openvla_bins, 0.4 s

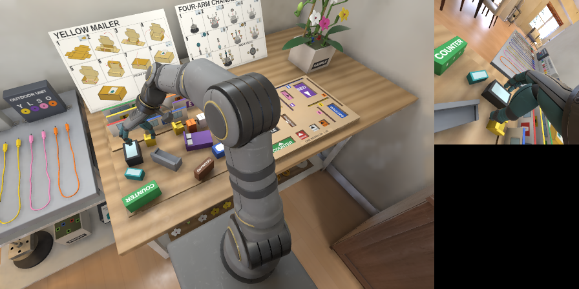R -236 -18 650, 0 60 80, -95 25 -19, 57, tips 13 5 105, 18 74 105, 3 74 105. Base. Camera 612, 0 -60 -80

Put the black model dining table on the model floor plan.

101 140 142 129 125 121 181 128 128 128 128 128 128 128 128 128 128 128 128
